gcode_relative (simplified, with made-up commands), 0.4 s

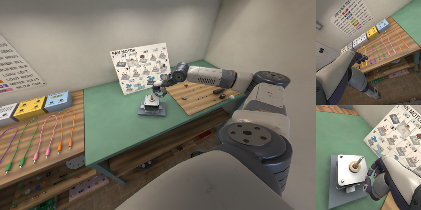R 514 -341 80, -1 11 -99, 97 25 2, 0, tips 18 35 106, 19 55 108, 6 43 71, -10 41 63, -22 39 58. L 380 400 304, 0 0 -100, -100 0 0, 96, tips 15 12 123, 21 -106 124, 4 -106 125, -13 -107 122, -28 -104 102. Base. Camera 114 -47 529, 55 -40 -73, -59 -81 0

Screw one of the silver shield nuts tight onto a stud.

T1 G91 G1 X-0.2 Y-0.2 Z-0.8 A-0.2 B1.6 C-11.1 S0.0
